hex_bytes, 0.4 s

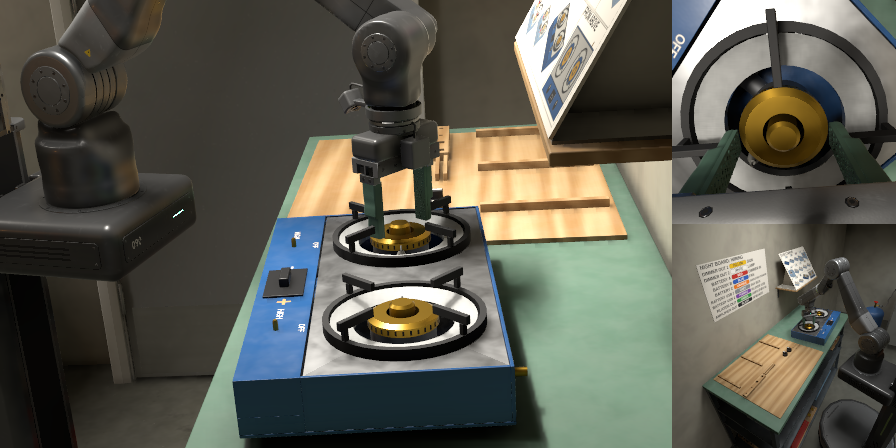R 42 489 1354, -1 100 0, 74 0 67, 74. Base. Camera 1416, -3 34 94, 100 8 0

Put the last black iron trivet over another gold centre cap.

7FF7FF7FA8008008006B3800800800
